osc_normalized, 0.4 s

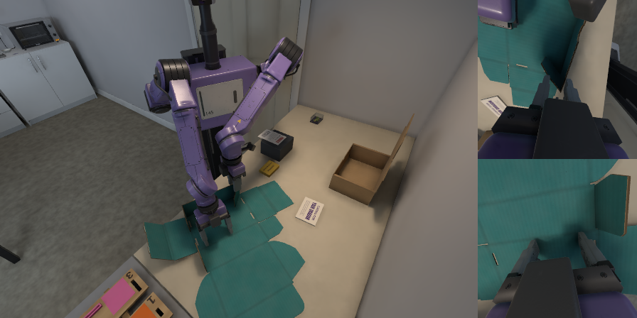R 572 -180 18, 27 4 -96, 13 -99 0, 80. L 442 -66 91, 0 0 -100, -99 -16 0, 31. Base. Camera 976 -211 725, -70 22 -68, 35 94 -6

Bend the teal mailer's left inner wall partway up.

[0.000, 0.000, 0.000, 0.000, 0.000, 0.000, -0.71, 0.060, 0.233, 0.022, -0.019, 0.017, 0.444, 0.19, 0.000, 0.000, 0.000]
